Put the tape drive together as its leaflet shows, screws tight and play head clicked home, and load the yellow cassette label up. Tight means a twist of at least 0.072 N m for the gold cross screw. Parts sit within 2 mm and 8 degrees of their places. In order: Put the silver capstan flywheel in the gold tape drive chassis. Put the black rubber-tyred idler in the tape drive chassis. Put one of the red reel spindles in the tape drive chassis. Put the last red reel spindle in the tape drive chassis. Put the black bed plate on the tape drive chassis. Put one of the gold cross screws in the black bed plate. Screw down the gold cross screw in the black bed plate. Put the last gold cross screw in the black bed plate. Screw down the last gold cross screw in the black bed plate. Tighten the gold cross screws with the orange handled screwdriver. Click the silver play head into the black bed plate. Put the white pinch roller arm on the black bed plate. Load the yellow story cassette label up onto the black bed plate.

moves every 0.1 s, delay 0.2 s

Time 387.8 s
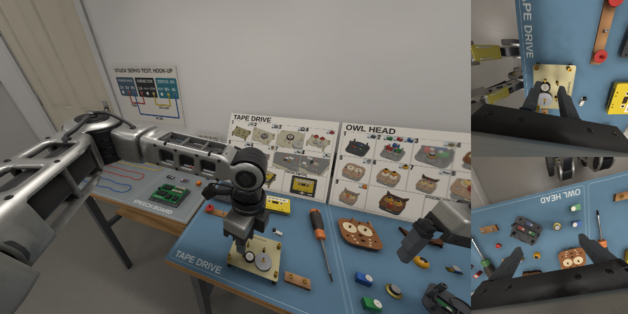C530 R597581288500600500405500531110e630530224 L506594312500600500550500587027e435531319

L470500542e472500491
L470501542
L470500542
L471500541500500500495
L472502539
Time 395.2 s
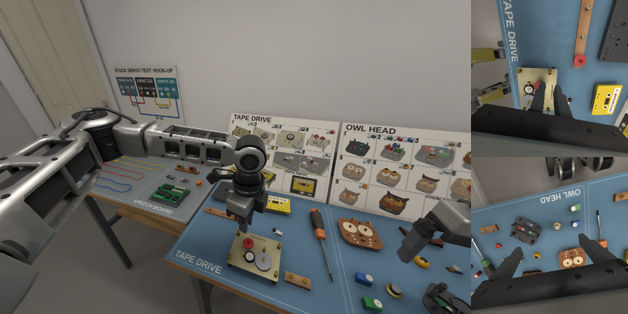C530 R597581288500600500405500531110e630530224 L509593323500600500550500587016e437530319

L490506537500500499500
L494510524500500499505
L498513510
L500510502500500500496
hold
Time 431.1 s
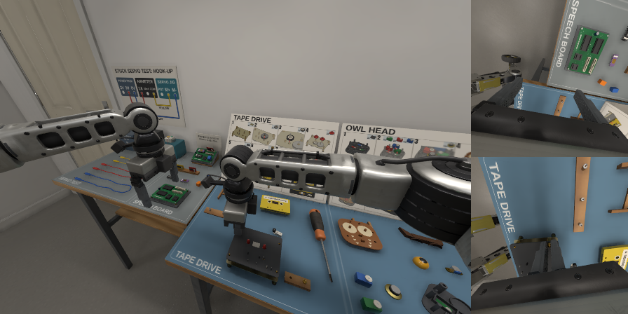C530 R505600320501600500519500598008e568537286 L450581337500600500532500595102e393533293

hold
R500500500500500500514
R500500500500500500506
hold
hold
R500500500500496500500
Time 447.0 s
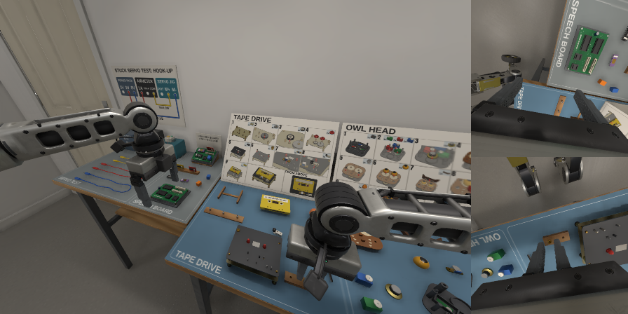C530 R542605293500600500407500536019e609540267 L450581337500600500532500595102e393532293

Re500501500
hold
hold
hold
R500500500500500499481
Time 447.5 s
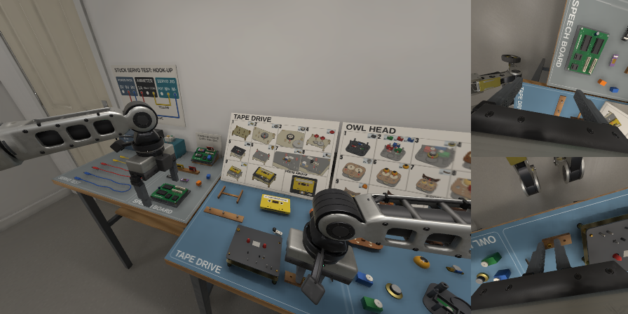C530 R542607293500600500407500536019e608539267 L450581337500600500532500595102e393532293

hold
R500500500500500500500
hold
hold
hold
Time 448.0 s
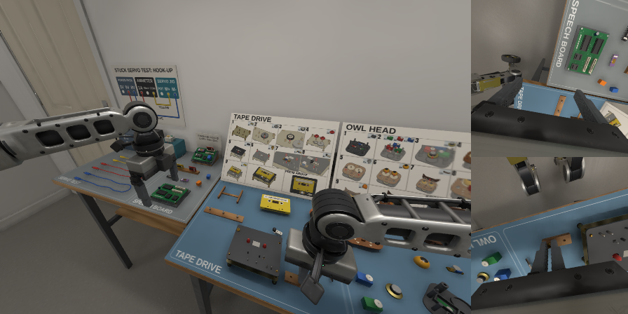C530 R542607293500600500407500536008e608539267 L450581337500600500532500595102e393532293

R500487500
R500474500500499500500
R500466501500496500500
R499465502500490500500
R498475504500476500500
R496489505500461500500
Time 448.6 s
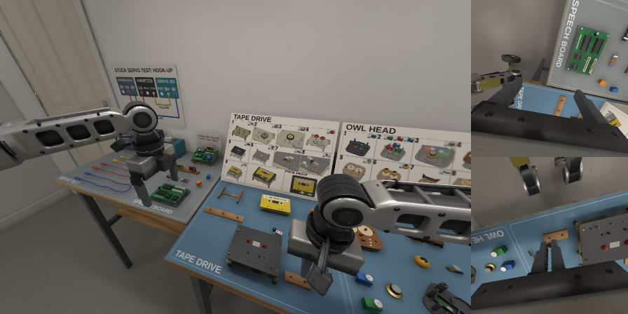C530 R542596294500600500405500531008e609533266 L450581337500600500532500595102e393532293

R495497506500453500500e494497505
R495499507500450500500
R496500508500448500500
R496501508500448500500
R495500507500449500500
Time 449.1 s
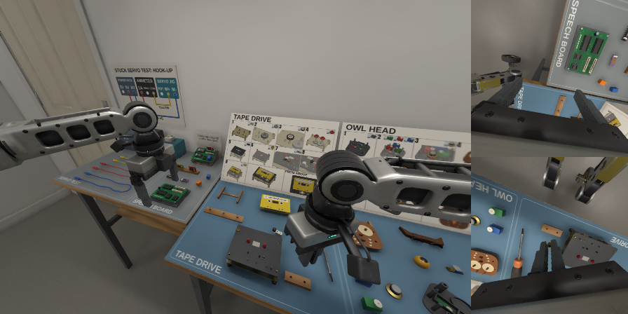C530 R540591297500600500411500455008e606532268 L450581338500600500532500595102e393532293

R495500507501448500500e494500505
R496500507501448500500e495499504
R496500507500448500500e494502505
R495500507500448500500e494502505
R495500507501448500500
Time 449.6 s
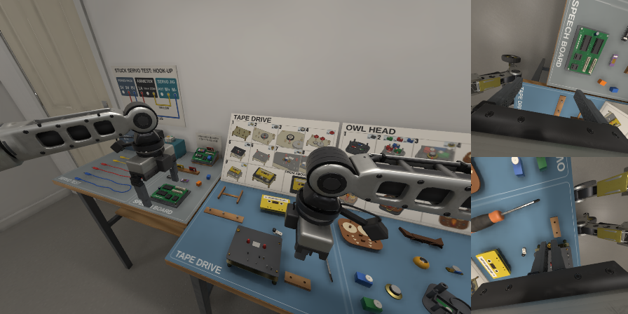C530 R538591301500600500488500401008e603534271 L450581337500600500532500595102e393532293

R496500507501449500500
R496500507500448500500
R496500508500448500500
R495500508500448500500e493500505
R495500507501448500500e494498504
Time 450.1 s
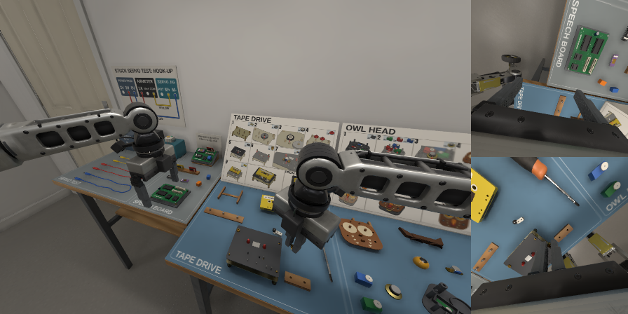C530 R535592305499600500576500434008e600536273 L450581337500600500532500595102e393532293

R496500507501448500500e494501504
R496500507500448500500e494503504
R495500507500449500500e494501504
R496502507500452500500e494502504
R496504506500457500500e495501503
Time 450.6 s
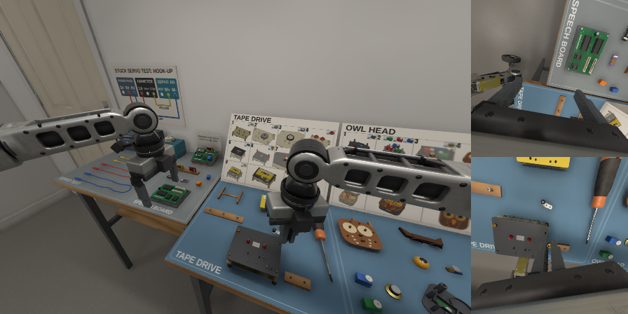C530 R533592309500600500597500526008e597536276 L450581337500600500532500595102e393532293

R498510504500471500500e497505502
R499515502500487500500
R499511500
hold
R500500500
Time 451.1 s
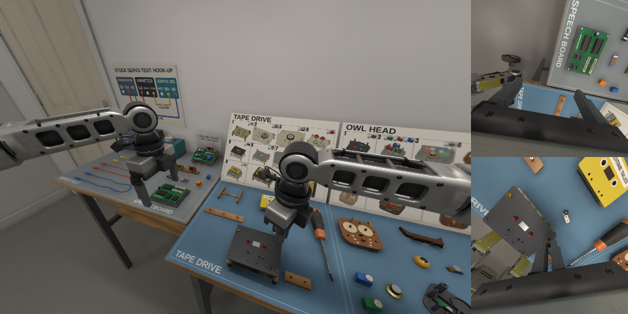C530 R531596311500600499569501572008e595539277 L450581338500600500532500595102e393532293

R501500500500499500500
hold
hold
hold
R500502501
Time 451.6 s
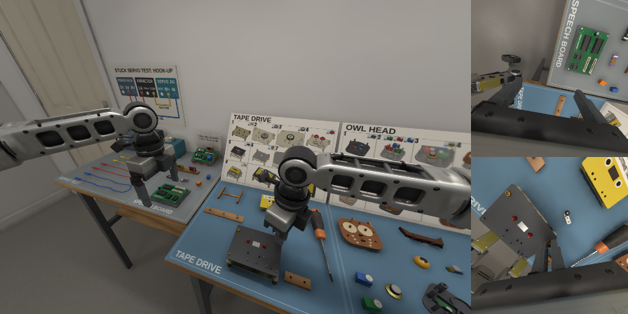C530 R531596311500600500569500573008e595539277 L450581337500600500532500595102e393532293

R499503501
hold
R500501500
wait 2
R500502500
R500504500
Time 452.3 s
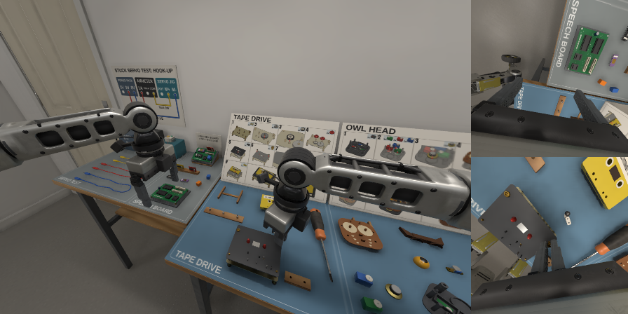C530 R531597311500600500569500573008e595539277 L450581337500600500532500595102e393532293

R500504500
R500504500
hold
hold
R500501500500525500500
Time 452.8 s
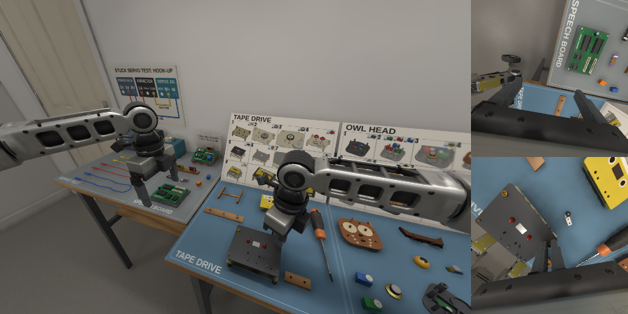C530 R531599311500600499569500573008e595540277 L450581338500600500532500595102e393532293

R500501500500549500500
R500501500500558500500e500500500
R500501500500558499500
R500501500500558499500
R500501500500559500500
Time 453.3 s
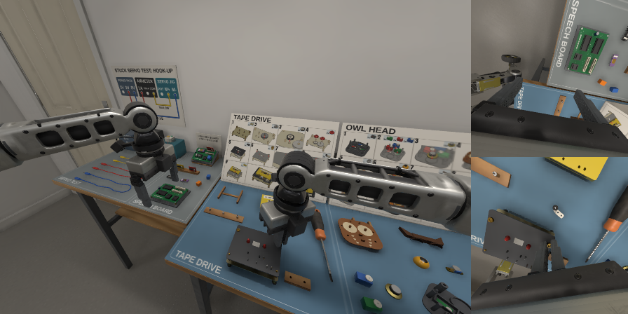C530 R531599311500600500599500512008e595541277 L450581338500600500532500595102e393532293

R500501500500559500500e500500500
R500501500500558500500
R500501500500558500500
R500501500500559500500e500501500
R500500500500559500500
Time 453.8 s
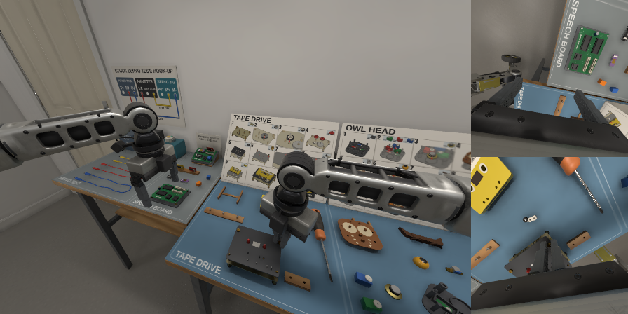C530 R531599311500600500556500417008e595542277 L450581338500600500532500595102e393532293

R500500500500558500500
R500500500500558500500e500499500
R499500500500559500500
R499500500500559499500
R500500500500558500500
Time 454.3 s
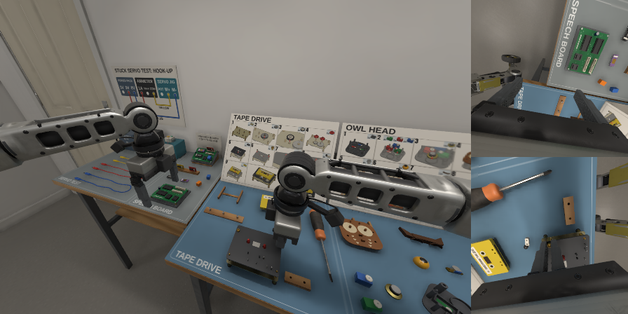C530 R531600311500600500451500413008e595542277 L450581338500600500532500595102e393532293

R500500500500558500500e500501500
R500500500500558500500
R500500500500558500500
R500500500500558500500e500500500
R500500500500559500500
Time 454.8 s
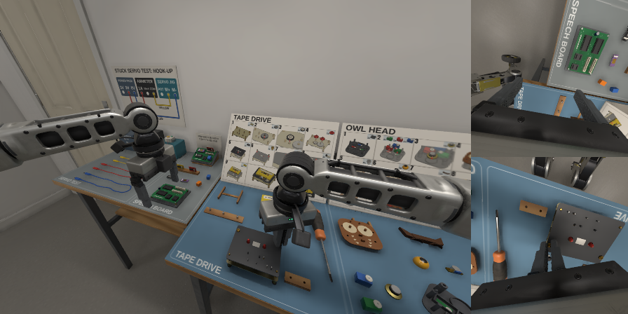C530 R531599311500600500400500504008e595543277 L450581337500600500532500595102e393532293

R500500500500559500500
R500500500500558500500e500501500
R500500500500558500500
R500500500500559500500
R500500500500555499500
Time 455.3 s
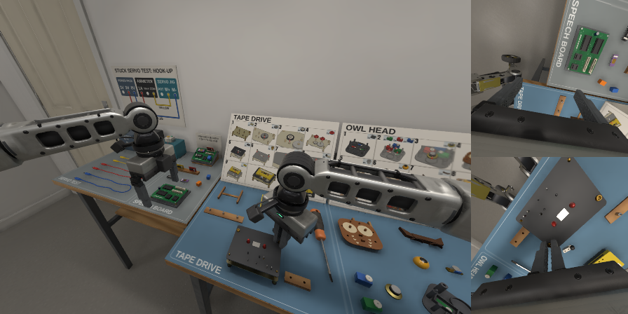C530 R531599311500600499458501591008e595543277 L450581337500600500532500595102e393532293

R500500500500534499500e500498500
hold
R500500500500502500500
hold
hold
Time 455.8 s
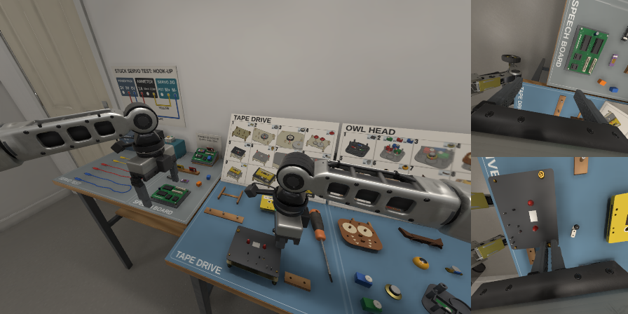C530 R531600311500600499520500598008e595544277 L450582338500600500532500595102e393532293

R500500500500500500515
R500500500500500500506
hold
hold
R500500500500496500500
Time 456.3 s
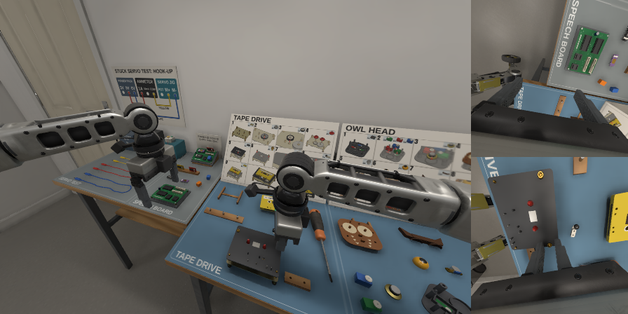C530 R531600311500600499521500598014e595544277 L450582337500600500532500595102e393532293

R500500500500475500500
R500500500500452500500
R500500500500442500500
R500500500500441501500e499497501
R500500500500441501500
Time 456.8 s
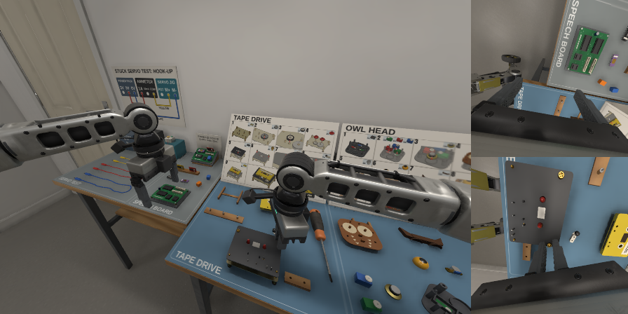C530 R531600311501600500473500596014e595544277 L450582337500600500532500595102e393532293

R500500500500440500500
R500499500500440500500
R500500500500441500500e500496500
R500500500500441500500
R500500500500440500500
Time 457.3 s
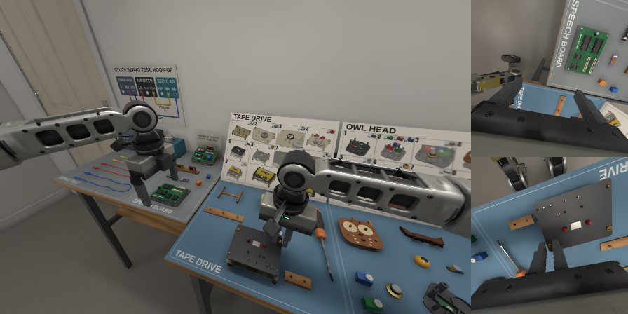C530 R531599311500600500402500518014e595542277 L450580338500600500532500595102e393531293

R500501500500440500500
R500500501500440500500e499496501
R500500500500441500500
R500499500500441500500
R500500500500440500500
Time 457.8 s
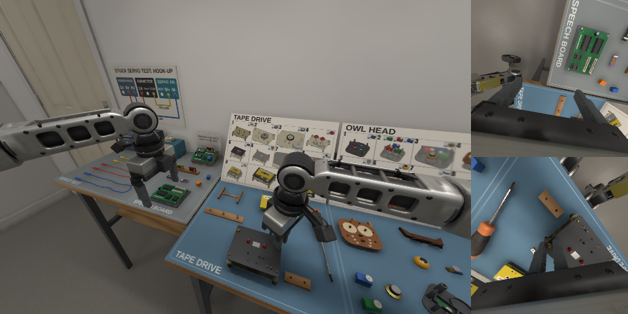C530 R531599311500600500442500419014e595541277 L450581337500600500532500595102e393532293

R500501500500440500500e500497500
R500500500500440500500
R500500500500441500500
R500500500500441500500
R500500500500440500500
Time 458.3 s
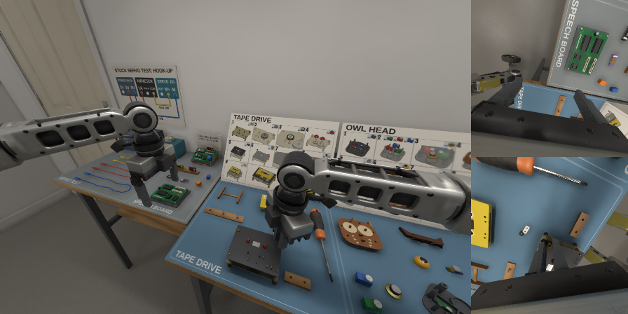C530 R531599311500600500548500412014e595541277 L450581338500600500532500595102e393532293

R500500499500440500500e500498500
R500500500500445500486
R500500500500465500500
hold
hold
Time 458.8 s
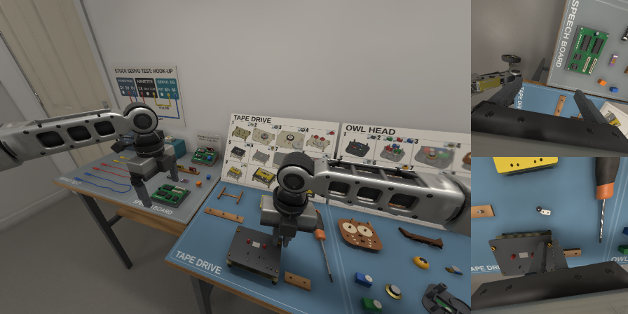C530 R531600311500600500600500498008e595541277 L450581338500600500532500595102e393532293

R500500500500504500500
R500500500500525500500
R500500500500548500500e500500500
R500500500500558500500
R500501500500559500500e500500500
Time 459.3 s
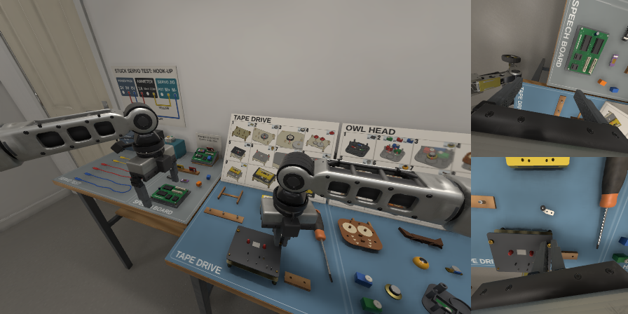C530 R531600311500600500597500477008e595541277 L450582337500600500532500595102e393532293

R499501500500559500500
R499501500500559500500
R499501500500560500500e500501500
R499501500500560500500
R499501500500559500500
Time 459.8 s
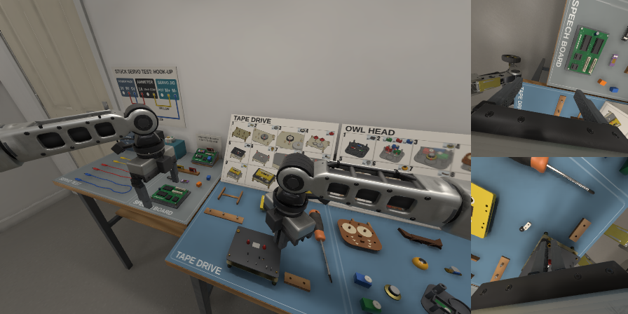C530 R531600311500600500522500402008e595542277 L450582338500600500532500595102e393532293

R499501500500559500500e500501500
R499501500500560500500
R499501500500560500500
R500501500500559500500e500501500
R500501500500559500500
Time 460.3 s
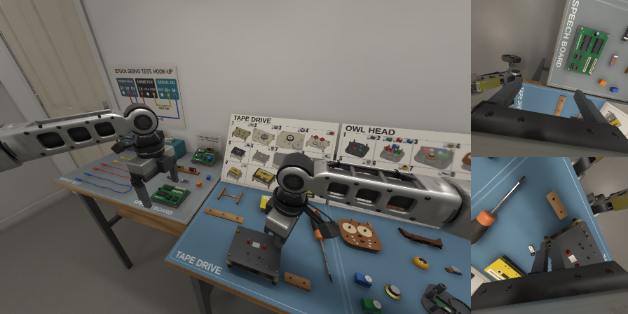C530 R531600311500600499421500438008e595543277 L450582337500600500532500595102e393532293

R500501500500560500500
R500501500500560500500e500501500
R500501500500560499500
R500501500500560499500
R500501500500559500500e500501500
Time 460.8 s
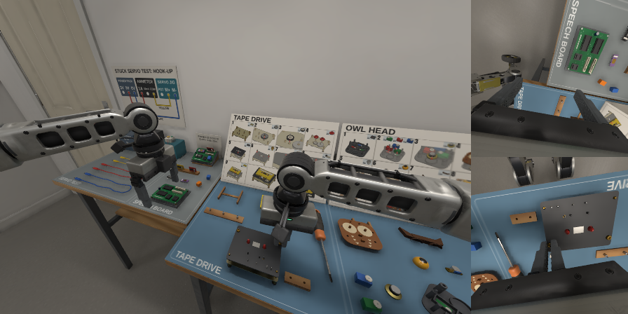C530 R531599311500600499410500544008e595543277 L450581337500600500532500595102e393532293

R500501500501559500500
R500501500500560499500
R500501500500556500500
R500501500500535500500
hold
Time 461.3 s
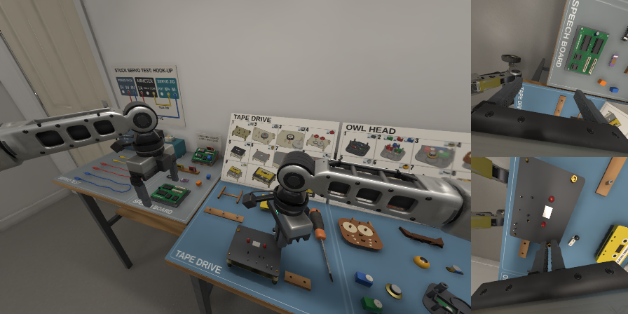C530 R531599311500600499500501600008e595544277 L450581338500600500532500595102e393532293

hold
hold
R500501500500500500514
R500501500500500500506
hold
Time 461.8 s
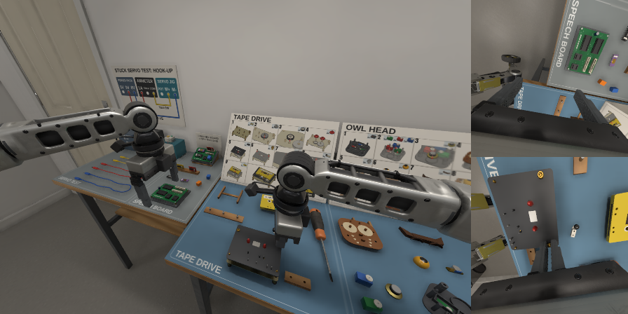C530 R531599311500600500521500598008e595544277 L450581338500600500532500595102e393532293

hold
hold
hold
R500499500500486500500e499495501
R500500500500462500500
R500500500500446500500
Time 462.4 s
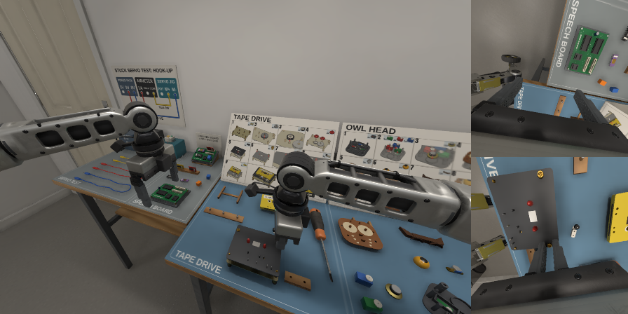C530 R531599311500600500513500599014e595543277 L450581337500600500532500595102e393532293

R500500500500441500500
R500500500500441500500e500496500
R500500500499441500500
R500500500499440500500
R500501500500440501500
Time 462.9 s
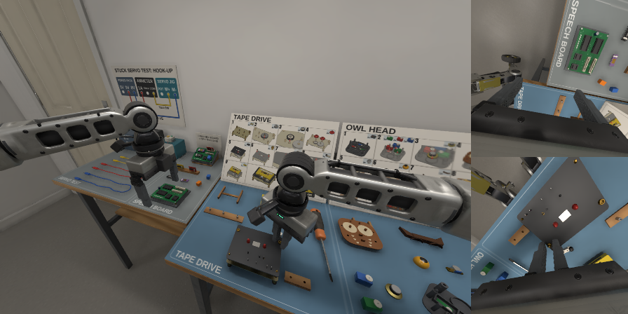C530 R531600311501600500419501559014e595543277 L450581338500600500532500595102e393532293

R500500500500440501500e502497499
R500500500500441500500
R500500500500441500500
R500500500500440500500
R500499500500440500500e500498500
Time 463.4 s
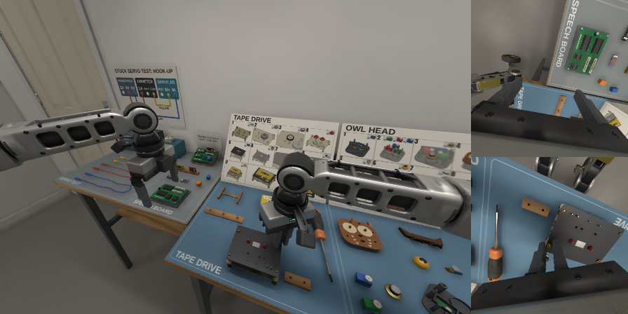C530 R531600311500600500412500453014e595543277 L450581337500600500532500595102e393532293

R500500500500440500500
R500500500500441500500
R500501500500441500500e499496501
R500500500500440500500
R500499500500440500500
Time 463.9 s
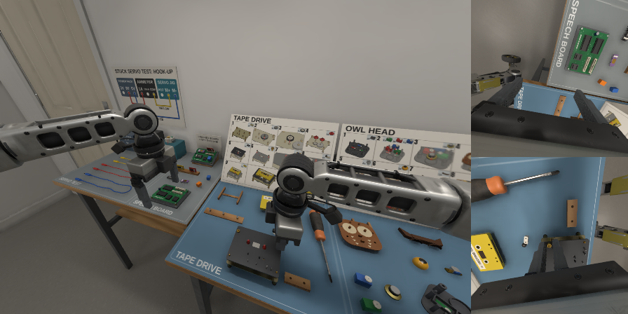C530 R531600311500600500505500400014e595541277 L450582337500600500532500595102e393532293

R500499500500441500500
R500501500500441500500
R500501500500440500500e500498500
R500500500500440500500
R500499500500454500486
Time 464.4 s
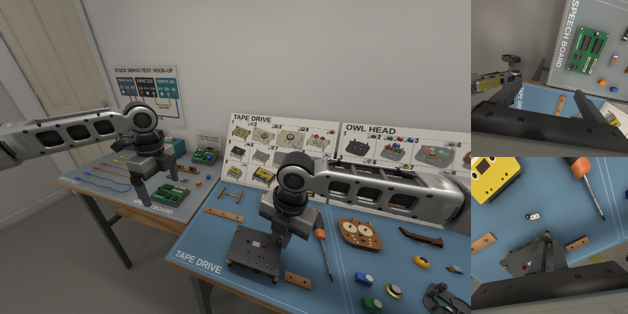C530 R531600311500600500592500461014e595541277 L450581337500600500532500595102e393532293

R500500500499478500500
hold
hold
R500500500501513500500
R500500500501537500500e500500500
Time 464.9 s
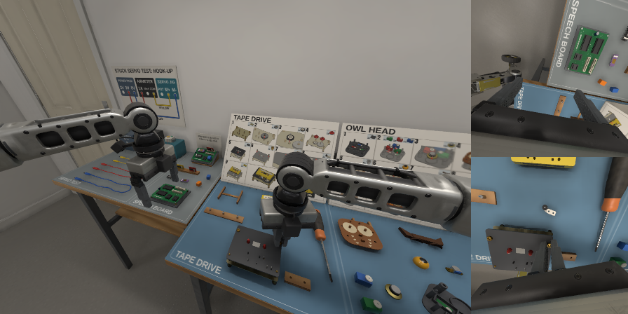C530 R531600311501600499600499502008e594541277 L450581337500600500532500595102e393532293

R500500500500554500500
R500500500500559500500e500500500
R500500500500560500500
R500500500500560500500e500500500
R500500500500559500500
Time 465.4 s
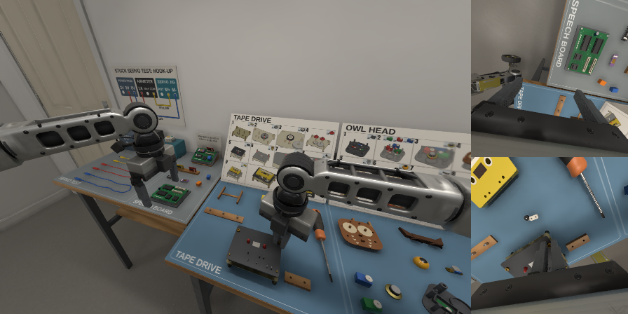C530 R531600311500600500562500421008e595542277 L450581338500600500532500595102e393532293

R500500500500559500500
R500500500500560500500e500501500
R500500500500560500500
R500500500500559500500
R500500500500559500500e500500500
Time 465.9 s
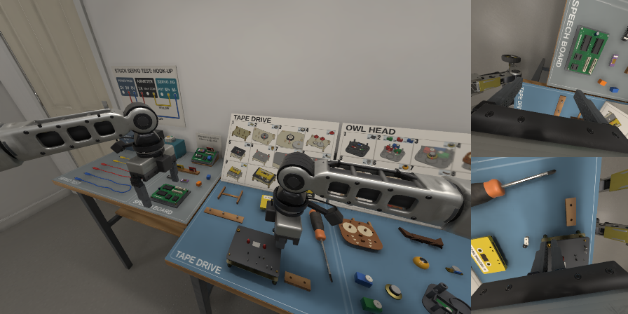C530 R531600311500600500456500410008e595542277 L450581337500600500532500595102e393532293

R500500500500560499500
R500500500500560499500
R500500500500560500500e500500500
R500500500500560500500
R500500500500559500500
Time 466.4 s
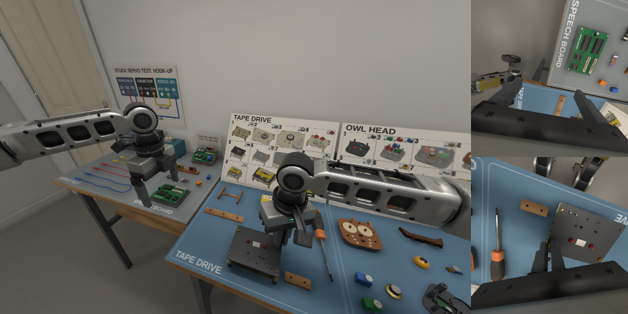C530 R531600311500600499400500501008e595542277 L450581337500600500532500595102e393532293

R500500500500559500500
R499501500500560500500e500500500
R499501500500560500500
R499501500500559499500
R500501500500559499500
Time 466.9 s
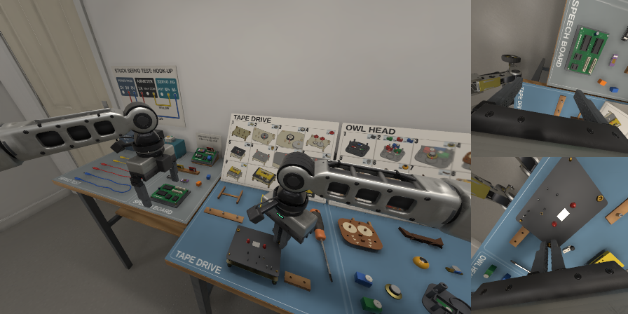C530 R531600311500600499458501591008e595543277 L450581338500600500532500595102e393532293

R500501500501546500500
R499501500501523500500
hold
hold
R499500500500499501514
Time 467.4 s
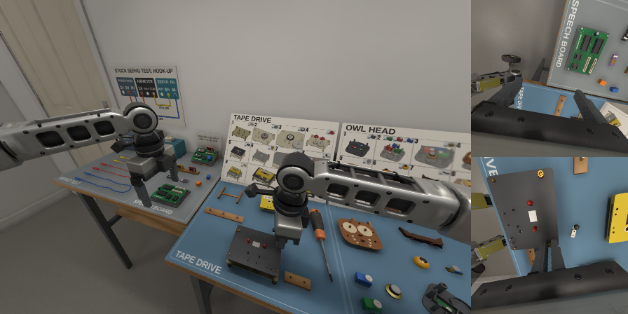C530 R531600311501600500521500598008e594545277 L450581337500600500532500595102e393532293

R499500500500499501506
hold
hold
R501500500500496500500
R501500500500475500500e499495501
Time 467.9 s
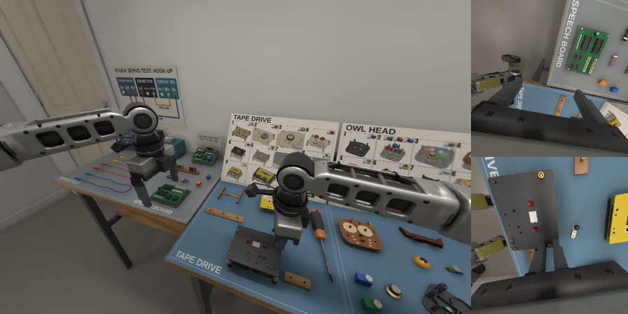C530 R531600311500600500520500598014e595545277 L450581337500600500532500595102e393532293

R500500500500453500500
R500500500500443500500
R500501500500441500500
R500500500500440500500e499495501
R500500500500440500500
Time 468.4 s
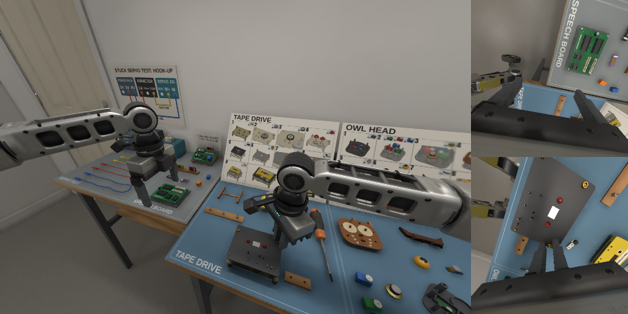C530 R531600311500600500443500582014e595544277 L450581337500600500532500595102e393532293

R500500500500440500500
R500500500500441500500
R500500500500441500500
R500500500500440500500e500496500
R500500500500440500500
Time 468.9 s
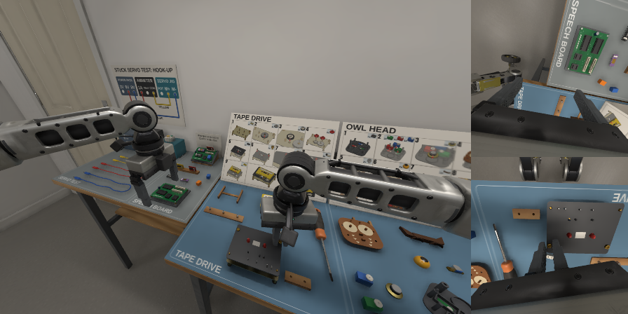C530 R531599311500600500401500484014e595542277 L450580338500600500532500595102e393532293

R500500500500441500500
R500500500499441500500
R500499501500440500500e500497500
R500500500500440500500
R500500500500440500500
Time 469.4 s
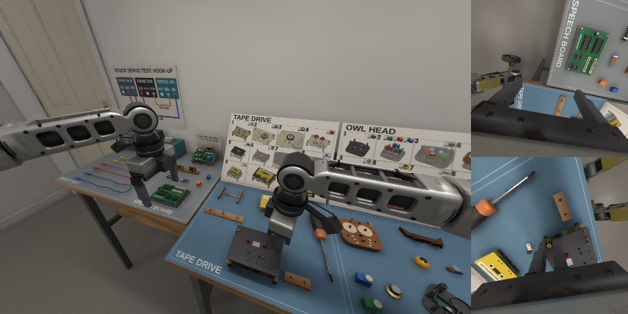C530 R531600311500600499471499404014e595542277 L450581337500600500532500595102e393532293

R500501500500440500500
R500500500500441500500e499497501
R500500499500441500500
R500499500500440500500
R500499500500440501500e500497500
